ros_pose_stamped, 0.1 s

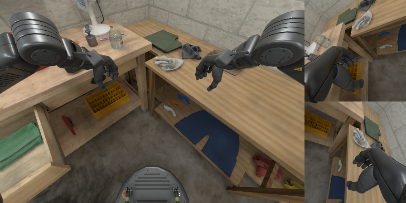R 449 -197 974, 0 0 -100, 95 33 0, 50, tips 14 14 124, 21 79 125, 4 79 125, -13 80 122, -28 82 109. L 453 164 972, 0 0 -100, -94 35 0, 50, tips 15 -14 124, 21 -80 125, 4 -79 125, -12 -80 121, -27 -82 109. Base. Head 0 46. Camera 139 0 1273, 59 0 -81, 0 -100 0
right_pose: {position: {x: 0.4495, y: -0.1966, z: 0.9738}, orientation: {x: -0.581, y: -0.814, z: 0.002, w: 0.001}}
right_gripper: {position: 0.0503}
right_thumb: {thumb_x: 0.0144, thumb_y: 0.0140, thumb_z: 0.1243}
right_index: {index_x: 0.0211, index_y: 0.0794, index_z: 0.1255}
right_middle: {middle_x: 0.0040, middle_y: 0.0794, middle_z: 0.1254}
right_ring: {ring_x: -0.0126, ring_y: 0.0801, ring_z: 0.1221}
right_little: {little_x: -0.0276, little_y: 0.0819, little_z: 0.1090}
left_pose: {position: {x: 0.4528, y: 0.1638, z: 0.9716}, orientation: {x: -0.569, y: 0.822, z: -0.002, w: 0.000}}
left_gripper: {position: 0.0505}
left_thumb: {thumb_x: 0.0150, thumb_y: -0.0141, thumb_z: 0.1243}
left_index: {index_x: 0.0211, index_y: -0.0798, index_z: 0.1248}
left_middle: {middle_x: 0.0040, middle_y: -0.0794, middle_z: 0.1255}
left_ring: {ring_x: -0.0123, ring_y: -0.0800, ring_z: 0.1214}
left_little: {little_x: -0.0272, little_y: -0.0819, little_z: 0.1092}
base: {forward: 0.0000, left: 0.0000, turn_left: 0.000}
head: {pan: 0.001, tilt: 0.799}

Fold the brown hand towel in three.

right_pose: {position: {x: 0.4506, y: -0.1977, z: 0.9729}, orientation: {x: -0.581, y: -0.814, z: 0.002, w: 0.002}}
right_gripper: {position: 0.0508}
right_thumb: {thumb_x: 0.0145, thumb_y: 0.0138, thumb_z: 0.1243}
right_middle: {middle_x: 0.0043, middle_y: 0.0798, middle_z: 0.1252}
right_ring: {ring_x: -0.0123, ring_y: 0.0798, ring_z: 0.1213}
right_little: {little_x: -0.0279, little_y: 0.0819, little_z: 0.1094}
left_pose: {position: {x: 0.4538, y: 0.1626, z: 0.9711}, orientation: {x: -0.568, y: 0.823, z: -0.001, w: 0.000}}
left_gripper: {position: 0.0506}
left_thumb: {thumb_x: 0.0150, thumb_y: -0.0136, thumb_z: 0.1245}
left_index: {index_x: 0.0211, index_y: -0.0796, index_z: 0.1248}
left_middle: {middle_x: 0.0040, middle_y: -0.0797, middle_z: 0.1249}
left_ring: {ring_x: -0.0123, ring_y: -0.0798, ring_z: 0.1214}
left_little: {little_x: -0.0271, little_y: -0.0821, little_z: 0.1091}
base: {forward: 0.0155, left: 0.0011, turn_left: -0.047}
head: {pan: -0.002, tilt: 0.798}
